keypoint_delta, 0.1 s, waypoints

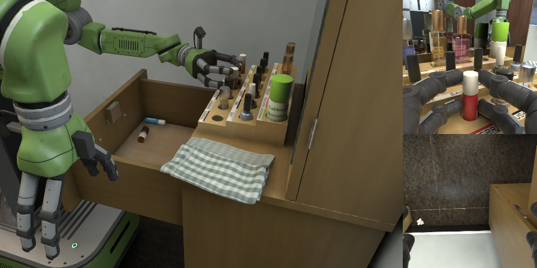R -181 353 322, 0 100 0, 31 0 95, 126, tips 19 -74 146, 18 74 147, -18 74 146, -18 -74 147. L 80 331 721, 68 0 -74, -74 0 -68, 13, tips 19 15 146, 18 -14 146, -18 -14 146, -18 15 146. Base. Camera 564, 1 57 82, 100 -1 0

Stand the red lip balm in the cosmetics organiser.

R500500500t499500499i500500500m500500500r500500500 L500500500509501509491501492t500496499i500506498m500506498r500494498 B500500500
